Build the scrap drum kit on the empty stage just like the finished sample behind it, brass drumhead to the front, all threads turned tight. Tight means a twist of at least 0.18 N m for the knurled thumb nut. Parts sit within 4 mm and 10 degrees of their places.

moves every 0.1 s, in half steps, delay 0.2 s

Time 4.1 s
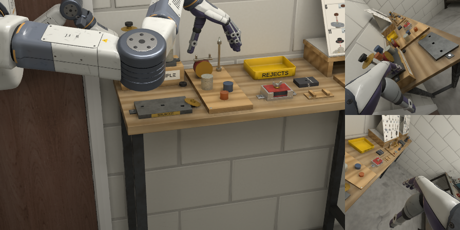C527 R523616580500600500597500525096t515488623i521606624m504606625r487607622l472604602e483592495 L443659664500600500403500475096t515512623i521394624m504394625r487393622l472396602e348652657

hold
B500495500
B500482500
B499467500
B498455500
B499450500
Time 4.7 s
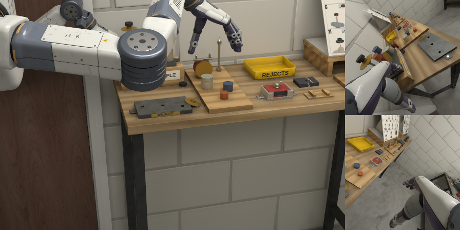C527 R524616577500600499597500525096t515488623i521606624m504606625r487607622l472604602e484592492 L443660661500600499403500475096t515512623i521394624m504394625r487393622l472396602e349652654

B499451500
B499460500
B499475500
B499492498
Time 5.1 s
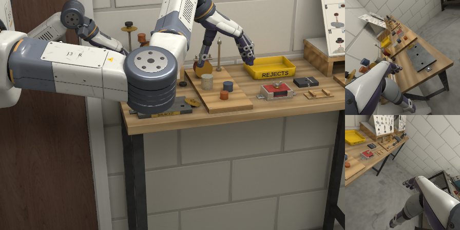C527 R530616553500600500597500525096t515488623i521606624m504606625r487607622l472604602e489592472 L449659638500600500403500475096t515512623i521394624m504394625r487393622l472396602e353652634

B500501488
B501503471
B500501454
B500500442
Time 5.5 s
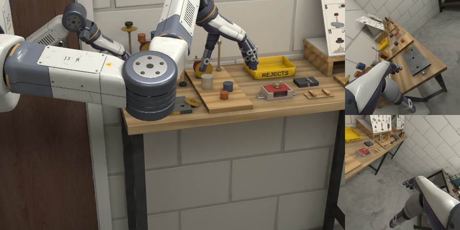C527 R530616547500600500597500522096t515488623i521606624m504606625r487607622l472604602e489592464 L451659634500600500403500478096t515512623i521394624m504394625r487393622l472396602e356652628

B500499437
B500499437
B500499443
B500500454
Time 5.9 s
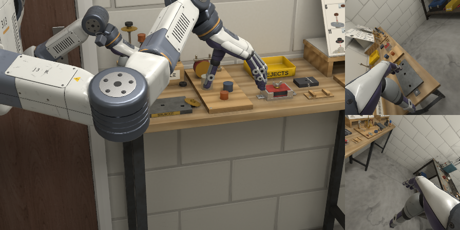C527 R532617518500600500600500505096t515488623i521606624m504606625r487607622l472604602e477592446 L469659618500600500400500495096t515512623i521394624m504394625r487393622l472396602e373652630

B500500469
B500500486
hold
hold
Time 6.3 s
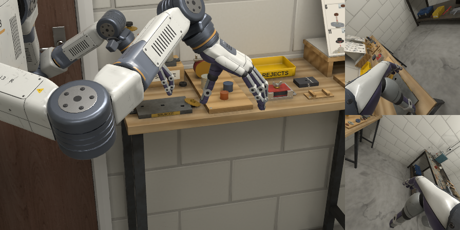C527 R529616499500600500600500492096t515488623i521606624m504606625r487607622l472604602e464592432 L480659606500600500400500508096t515512623i521394624m504394625r487393622l472396602e387652630

hold
hold
hold
hold
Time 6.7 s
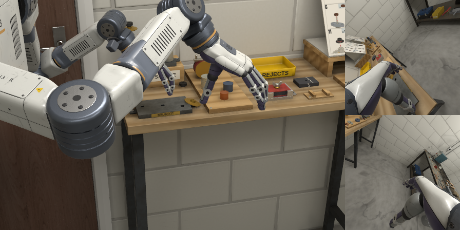C527 R529616500500600500600500492096t515488623i521606624m504606625r487607622l472604602e464592432 L480659606500600500400500508096t515512623i521394624m504394625r487393622l472396602e388652629

hold
hold
R500496500 L500496500
R500484500e500484500 L500484500e500484500
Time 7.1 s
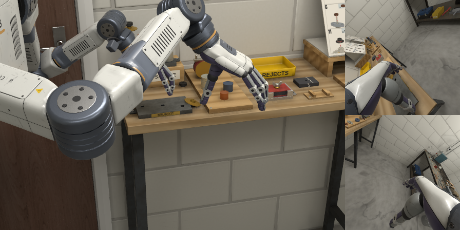C527 R529616500500600500600500492096t515488623i521606624m504606625r487607622l472604602e464592432 L480659606500600500400500508096t515512623i521394624m504394625r487393622l472396602e388652629

R500468500e500466500 L500466500e500466500
R500452500e500452500 L500452500e501454502
R498444501e501450502 L500444500e505452504
R500444500e501450502 L500444500e507452503
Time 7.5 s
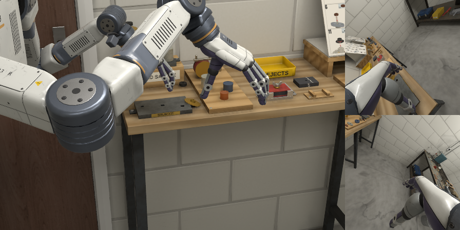C527 R529612500500600500600500492096t515488623i521606624m504606625r487607622l472604602e464588432 L480655606500600500400500508096t515512623i521394624m504394625r487393622l472396602e388649630

R500448500e500450500 L500450500e503452501
R500462500e499458498 L500462500e493456497
R500478500e499470498 L500478500e489466495
hold
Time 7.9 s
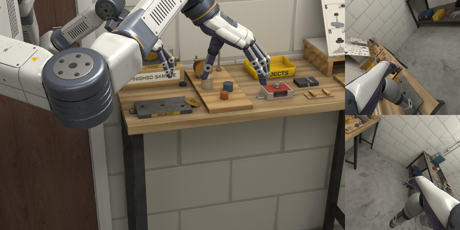C527 R529601500500600500600500492096t515488623i521606624m504606625r487607622l472604602e464578432 L480644606500600500400500508096t515512623i521394624m504394625r487393622l472396602e389640630

hold
hold
hold
hold
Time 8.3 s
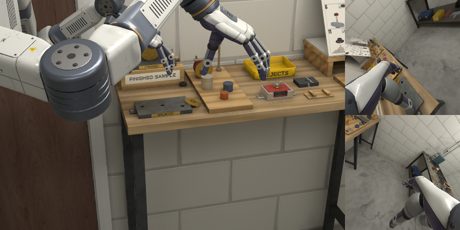C527 R529600500500600500600500492096t515488623i521606624m504606625r487607622l472604602e464575432 L480643606500600500400500508096t515512623i521394624m504394625r487393622l472396602e388635629

hold
Lr500504501
Li501500500m501500500r500524499l501512505
Li502500500m502500500r501558481l505543504
Lr502560455l507563481
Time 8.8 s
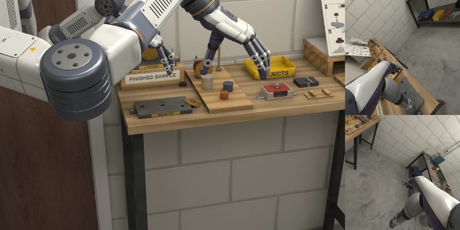C527 R529600500500600500600500492096t515488623i521606624m504606625r487607622l472604602e464575432 L480643606500600500400500508096t515512623i521394624m504394625r487394622l472396602e388635629

Li502500500r502539450l505551457
Lr502512466l503524457
Lr501501488
Ll500499491
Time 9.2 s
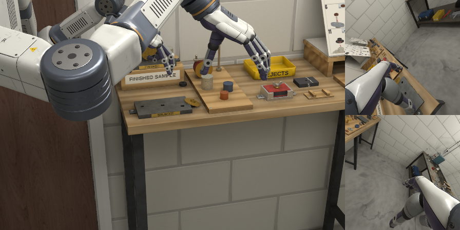C527 R529600500500600500600500492096t515488623i521606624m504606625r487607622l472604602e464575432 L480643606500600500400500508096t515512623i523395624m506394625r489459582l478459587e388635629

L502502503500498500500t500492501i500511501m500508500r500500496l500499495
L510504510500494500500t500488501i500515501m500512500l500499497
L521506524500488500500t500488501i500513500m500512500
L542512547500480500500t500488500i500511500m500512500
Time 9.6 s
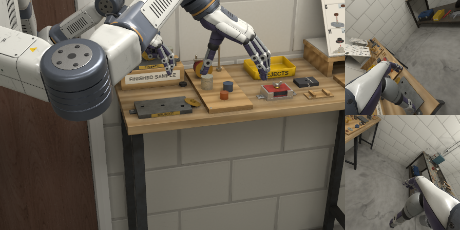C527 R529600500500600500600500492096t515488623i521606624m504606625r487607622l472604602e464575432 L480643606500600500400500507096t515511623i524397625m506395625r490460570l478461561e388635629

L557518565500470500500t500487500i500505500m500512500
L569522579500464500500t500494500i500506500m500511500
L573524585500460500500t500495500i500505500m500505500
L575524587502460499500i500501500m501500500
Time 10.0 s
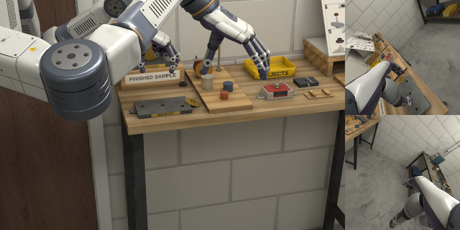C527 R529600500500600500600500492096t515488623i521606624m504606625r487607622l472604602e464575432 L487645614500600500400500494067t515495624i524414625m506412625r490460567l478461560e392636629

L576524586502460499500t500490500i500504500m500503500r500499498l501500499
L576524586502460499500t500499500i500501500m500501500r500500499l501500500
L577524588502460499500t500493500i500505500m500505500r500500498l500500499
L576524589502460499500t500503500i500499500m500499500r500500501l500500501
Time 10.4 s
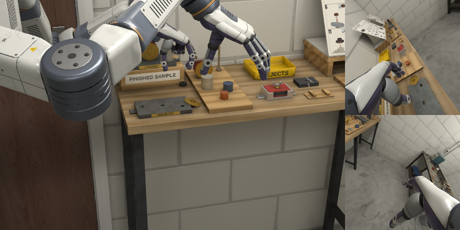C527 R529600500500600500600500492096t515488623i521606624m504606625r487607622l472604602e464575432 L501650631499600499405499468057t515489624i524417625m506417625r490460566l479461559e404637628

L573522585502460499500i500499500m500499500
L569522579502462499500r500500501
L557524565502468499500
L536528538502482499500
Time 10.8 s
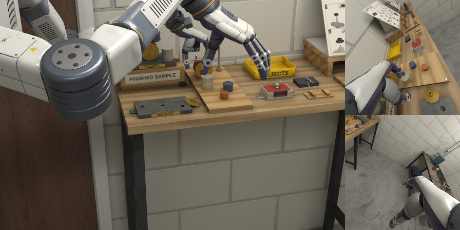C527 R529600500500600500600500492096t515488623i521606624m504606625r487607622l472604602e464575432 L516655648499600499417499444053t515487624i524419625m506418625r490460566l479461560e419634627

L515526514
L502516503502498499500
hold
hold
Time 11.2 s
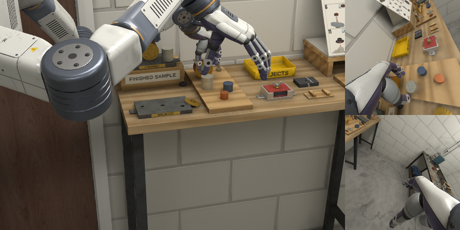C527 R530600500500600500600500492096t515488623i521606624m504606625r487607622l472604602e464575432 L524660657500600499426499432055t515488624i524418625m506418625r490460566l479461560e427632626

hold
L501512497
L499524496
L499542496
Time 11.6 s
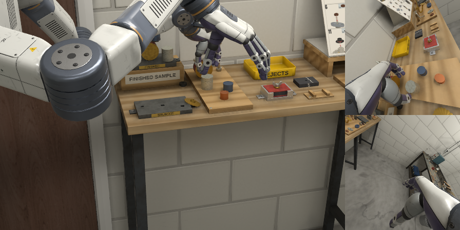C527 R529600500500600500600500492096t515488623i521606624m504606625r487607622l472604602e464575432 L524660658500600500427500432055t515488624i524418625m506418625r490460566l479461560e427632625

L499550496
L501546497
L500532500
L500516500
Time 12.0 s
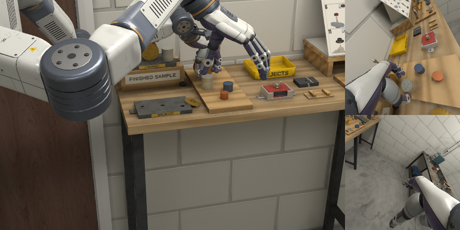C527 R529600500500600500600500492096t515488623i521606624m504606625r487607622l472604602e464575432 L524667657500600500427500432055t515488624i524418625m506418625r490460566l479461560e426634624

hold
hold
hold
Lt500494500i500505500m500505500
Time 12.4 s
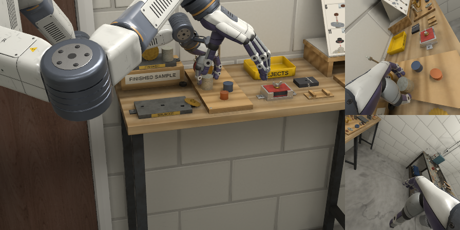C527 R529600500500600500600500492096t515488623i521606624m504606625r487607622l472604602e464575432 L524672657500600500427500432055t515488624i524418625m506418625r490460566l479461560e426635623

hold
Li500505500m500505500
Lt500496500i500505500m500505500
Lt500496500i500505500m500505500
Lt500496500i500505500m500505500
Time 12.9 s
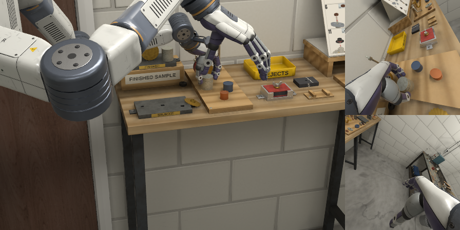C527 R529600500500600500600500492096t515488623i521606624m504606625r487607622l472604602e464575432 L524672657500600500427500432045t515483624i524423625m506423625r490460566l479461560e426635623

Lt500496500i500505500m500505500
Lt500496500i500505500m500505500
Lt500499500i500501500m500501500
Lt500491498i499504499m500504498r500500498l500500499
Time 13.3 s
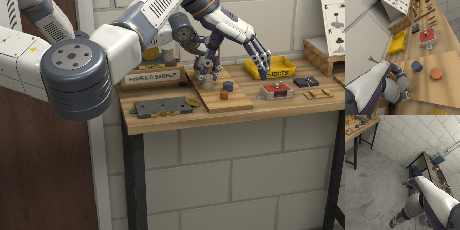C527 R529600500500600500600500492096t515488623i521606624m504606625r487607622l472604602e464575432 L524672657500600500427500432035t515480625i524429626m506429626r490460566l479461560e426635623

Lt501482496i499507498m500507497r500500497l500500497
Lt502476493i499511497m500510496l501500497
Lr500500497
L500500500t502477494i499512497m500512496r500500497l501499497
Li498512497
Lr500500497
Lr500500497l500500498
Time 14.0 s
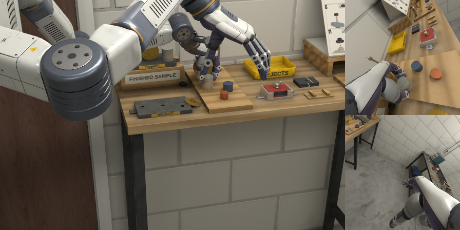C527 R529600500500600500600500492096t515488623i521606624m504606625r487607622l472604602e464575432 L524672657500600500427500432032t515477624i524430625m506430625r490460562l479460556e425635623

L500498500
L500488500r500499497l500500498
L498474497500498500500
L489456484500492500500
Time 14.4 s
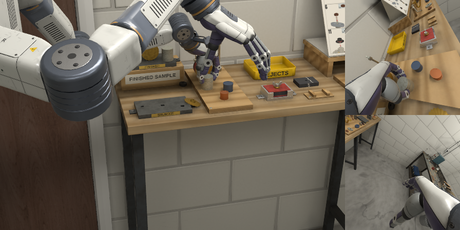C527 R529600500500600500600500492096t515488623i521606624m504606625r487607622l472604602e464575432 L524672657500600500427500432033t515477624i524430625m506430625r490460559l479460553e425635623

L476448465500482500500r499499499l500499499
L460462442500472500500
L451480425500464500500
L444494415501460502500r500498499l500499499
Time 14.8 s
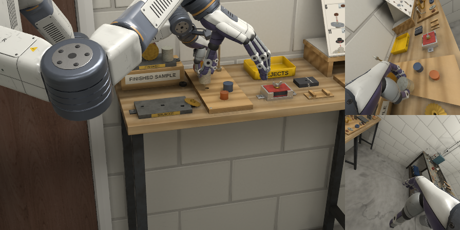C527 R529600500500600500600500492096t515488623i521606624m504606625r487607622l472604602e464575432 L521663652500600500432500426033t515477624i524430625m506430625r490459557l479459552e425635622

L443498413501460502500
L444500415498460501500
L448500421498462501500e486522444
L461510440499472503500
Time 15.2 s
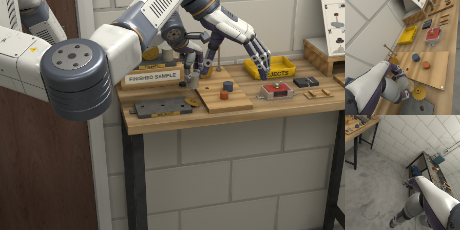C527 R529600500500600500600500492096t515488623i521606624m504606625r487607622l472604602e464575432 L510662636501600500454501411032t515477624i524430625m506430625r490457556l478458551e421642611

L475520464501482502500
L489528484
L497530495
R500500500 L500520500498500501500
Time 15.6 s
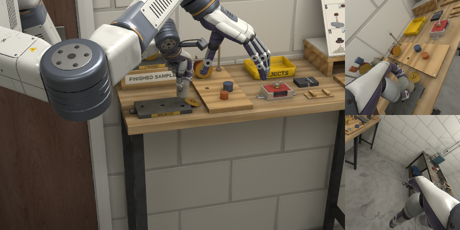C527 R529600500500600500600500492096t515488623i521606624m504606625r487607622l472604602e464575432 L504664626501600500470500405032t515477624i524430625m506430625r490457556l478458551e418645602

L500510500
hold
hold
hold
L501502497
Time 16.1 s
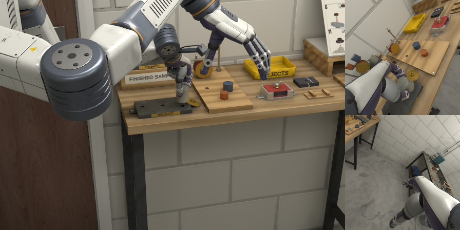C527 R529600500500600500600500492096t515488623i521606624m504606625r487607622l472604602e464575432 L503668625500600500471500404032t515477624i524430625m506430625r490457556l478458551e417646601

L501504494
L499506496
L499508498
L500510500
L500512500
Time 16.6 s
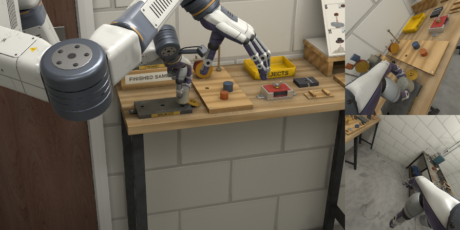C527 R529600500500600500600500492096t515488623i521606624m504606625r487607622l472604602e464575432 L504668625500600500471500404032t515477624i524430625m506430625r490457556l478458551e417646600

hold
hold
hold
L502504499
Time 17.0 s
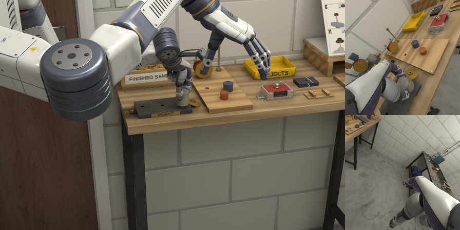C527 R529600500500600500600500492096t515488623i521606624m504606625r487607622l472604602e464575432 L503671625500600500471500404032t515477624i524430625m506430625r490457556l478458551e416646600

L500508500
L499512498
L499510498
L500506500
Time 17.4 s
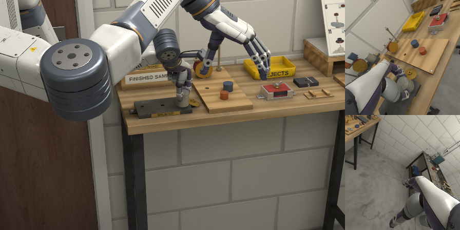C527 R529600500500600500600500492096t515488623i521606624m504606625r487607622l472604602e464575432 L504671625500600500471500404032t515477624i524430625m506430625r490457556l478458551e416646600

L500504500
hold
hold
L502502499t501488498i499506499m500506499
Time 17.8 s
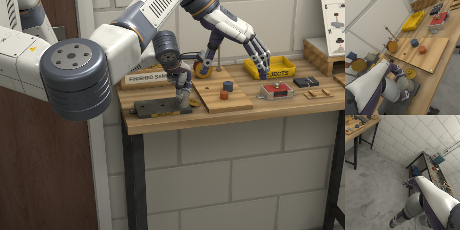C527 R529600500500600500600500492096t515488623i521606624m504606625r487607622l472604602e464575432 L503672625500600500471500404032t515477624i524430625m506430625r490457556l478458551e415646600

L502498499t501500500i500500501m500501500
L502488499t500502500i500498500m500498500
L501476502t500504500i500496500m500496500
L506452515500496500500t500509499i500490499m500490499r500501502l500501501
L511436536500490500500t500509500m500490500r500503503l501503503
L520446568500482500500t500505500i500494500m500494500r500502506l500501504e550478531
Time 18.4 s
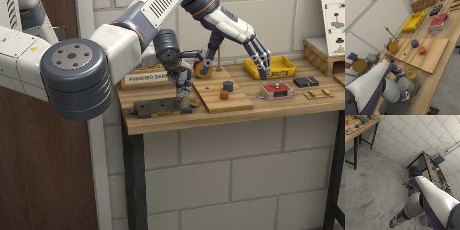C527 R529600500500600500600500492096t515488623i521606624m504606625r487607622l472604602e464575432 L504671625500600500471500404038t515480624i524428626m506427625r490457556l478458551e416646600

L530464596500474500500r500501504l500501503e558470538
L537478610500470500500m500501500l500499504e563464539
L537480613500470500500r500500502l501501504
L536480612500470500500r500500502l501501504
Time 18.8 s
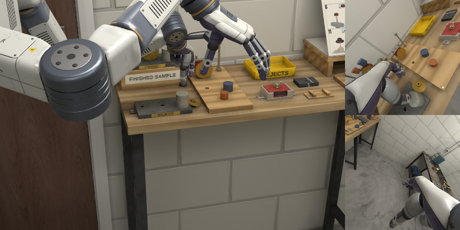C527 R529600500500600500600500492096t515488623i521606624m504606625r487607622l472604602e464575432 L507660637500600500481500402054t515488624i524419625m507418625r490459561l478460555e425642605

L536478612500470500500r500500502
L536478612500470500500r500500502
L534480610500472500500r500500502
L532482599502474499500r500500502
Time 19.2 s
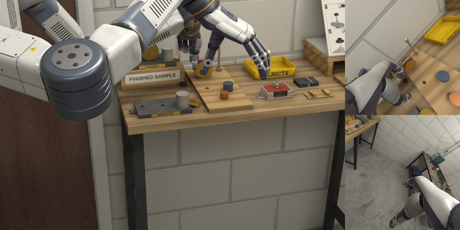C527 R529600500500600500600500492096t515488623i521606624m504606625r487607622l472604602e464575432 L514657656500600499500499400053t515487624i524419626m506419625r490459563l479461559e438633612

L525488582502478499500
L517504549502486499500
L506518520
L501518502
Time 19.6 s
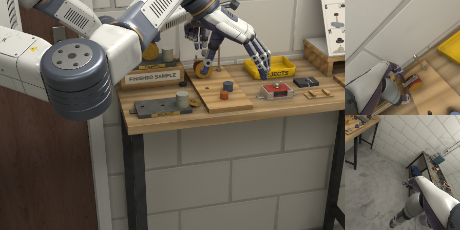C527 R529600500500600500600500492096t515488623i521606624m504606625r487607622l472604602e464575432 L521653679500600498520498402053t515487624i524419626m506419625r490460566l479461559e451620620

hold
L502502499
hold
hold
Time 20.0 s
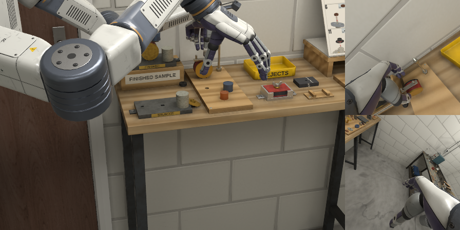C527 R529600500500600500600500492096t515488623i521606624m504606625r487607622l472604602e464575432 L521656681500600499523499403053t515487624i524419626m506419625r490460566l479461559e452618620

L502510499t500497500i500502500m500501500
L502524499t500491500i499504500m500504500r500500499l500500499
L501542497t500496500i500502500m500502500r500501500l501500500
L501550497t500492499i500504499m500505499r500500498l500500499
L502546499t500504500i500499500m500499500r500500501l500500501
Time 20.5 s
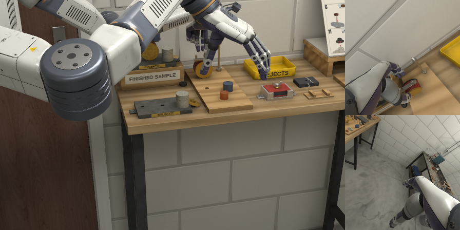C527 R529600500500600500600500492096t515488623i521606624m504606625r487607622l472604602e464575432 L522657681501600499522499403051t515486624i524420626m506420625r490460566l479461559e452618620

L500532500t500504500i500499500
L500516500
hold
hold
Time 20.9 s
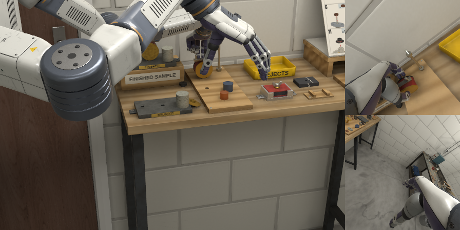C527 R529600500500600500600500492096t515488623i521606624m504606625r487607622l472604602e464575432 L522666681500600499522499403046t515483624i524422625m506422625r490460566l479461559e452619619

L500502500
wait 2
Lt500495500i500505500m500505500
hold
Lt500495500i500505500m500505500
